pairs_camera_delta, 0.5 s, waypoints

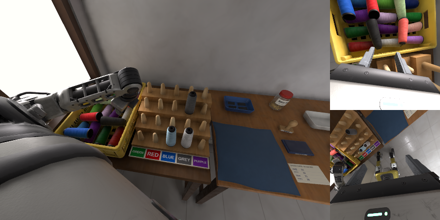R 260 -121 128, 0 67 74, 83 42 -37, 110. L -179 -14 558, -37 35 86, 49 -72 50, 58. Base. Head 34 48. Camera 585, 0 -67 -74

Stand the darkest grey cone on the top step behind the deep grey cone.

R: position x=+0 y=+0 z=+0 | L: position x=-45 y=+29 z=+36 rotation rx=-6.7 ry=-18.8 rz=-20.0 | base forward=+0 left=+0 turn_left=+0.0 | head pan=-0.1 tilt=-0.1
